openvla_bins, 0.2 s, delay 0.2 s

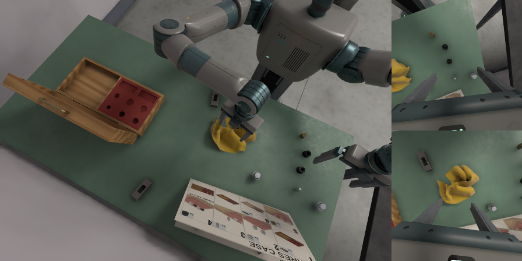R 138 -3 792, -4 32 95, 75 64 -19, 89. L 484 144 731, -4 33 94, 81 56 -16, 128. Base. Camera 900, 4 -33 -94

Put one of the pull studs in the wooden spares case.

152 161 129 127 132 141 139 128 128 128 128 128 128 255 128 128 128
